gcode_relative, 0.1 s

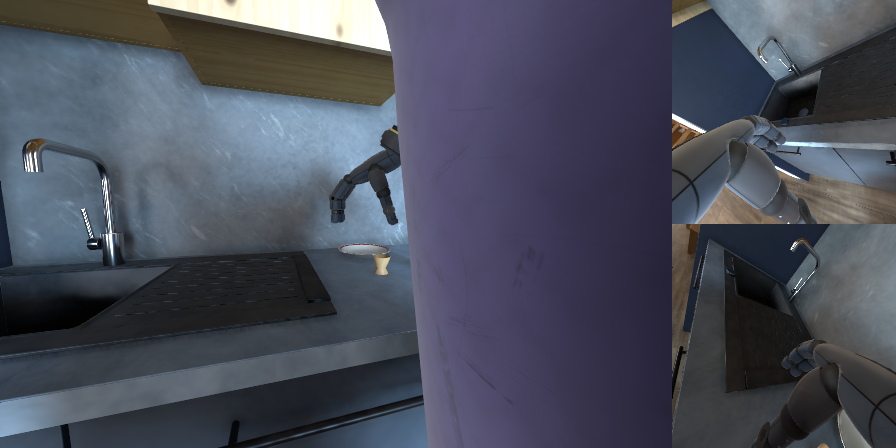R 360 -447 166, 0 0 -100, 100 0 0, 83, tips 17 -11 104, 26 92 107, 7 92 107. L 411 -60 248, -1 0 -100, -100 0 1, 83, tips 17 11 104, 26 -92 107, 7 -92 107. Head -60 6. Camera 206 -82 193, 49 -86 -10, -87 -50 0

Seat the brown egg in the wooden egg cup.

T2 G91 G1 X-0.4 Y0.0 Z0.2
